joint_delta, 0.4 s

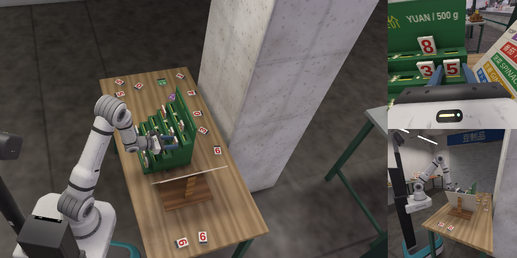R joints 19 36 131 -134 65 -10, 526 -319 179, 45 -85 -26, -89 -46 0, 47. Torso joints 478. Base. Camera -536 -404 1572, 64 0 -77, 13 -99 11

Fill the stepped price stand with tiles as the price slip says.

R485488519514509505504
